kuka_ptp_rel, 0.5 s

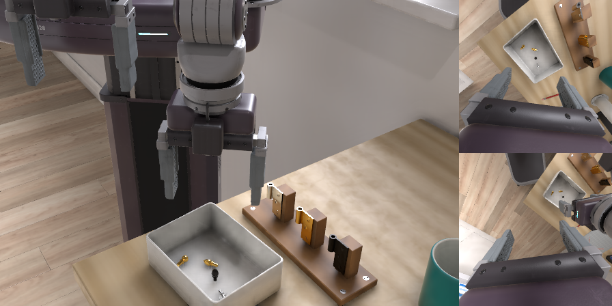R joints -38 24 -2 114 0 44 38, 348 40 315, 0 0 -100, 0 100 0, 94. L joints -1 19 33 119 0 9 1, 341 183 166, 1 0 -100, 0 100 0, 94. Torso joints 866. Camera 864 263 575, -82 -10 -56, -12 99 0

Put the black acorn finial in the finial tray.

R: PTP_REL {A1 -0.04, A2 -0.09, A3 0.01, A4 0.12, A5 -0.02, A6 -0.06, A7 0.06}
L: PTP_REL {A1 -0.01, A2 -0.51, A3 -0.17, A4 0.34, A5 -0.02, A6 0.31, A7 0.03}
